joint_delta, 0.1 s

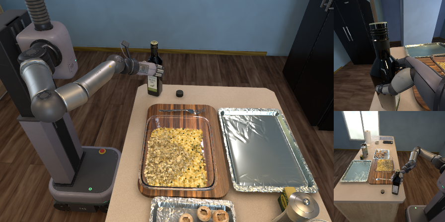R joints 94 64 85 132 -140 -42 128, 489 -16 147, 22 80 -56, 97 -26 0, 52, tips 14 6 104, 17 71 105, 2 71 105, -11 70 102. Torso joints 779. Camera 592 -900 704, -4 74 -67, 100 6 0

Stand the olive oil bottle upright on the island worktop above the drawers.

R486498496499476503512491t500499500i499500500m500501500r500501500
